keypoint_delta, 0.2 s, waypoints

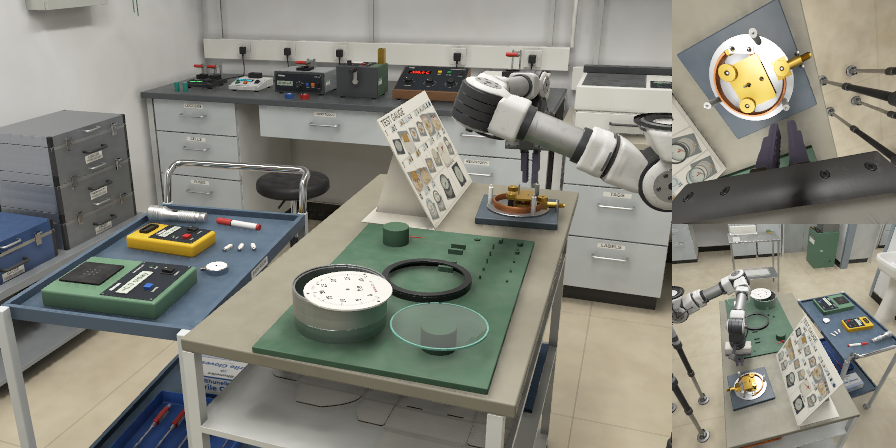R 458 509 1681, 5 100 -3, 88 -6 -48, 12. Base. Camera 632, -1 35 94, 100 2 0

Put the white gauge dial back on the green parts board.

R415513473548498477551484491 B500499500
